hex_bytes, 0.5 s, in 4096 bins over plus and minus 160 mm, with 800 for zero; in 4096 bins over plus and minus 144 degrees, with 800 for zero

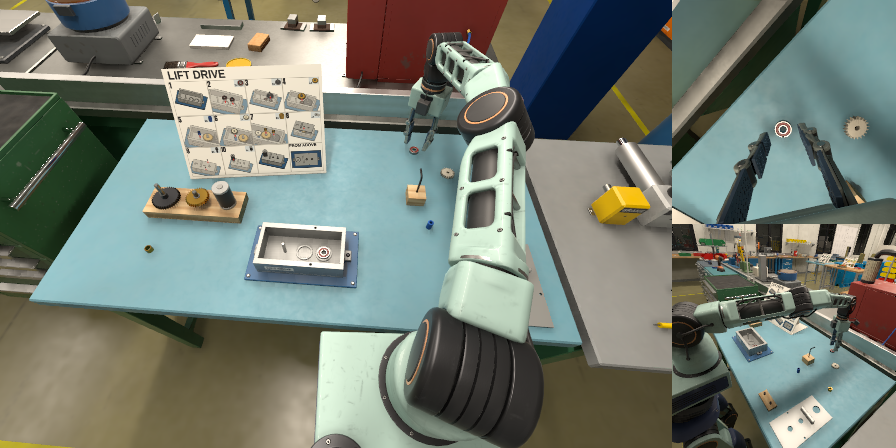R 259 641 728, 1 100 1, 83 0 -56, 50. Base. Camera 692, 0 84 54, 100 0 0

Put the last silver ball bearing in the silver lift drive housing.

81A7F68D8800800800A40800800800
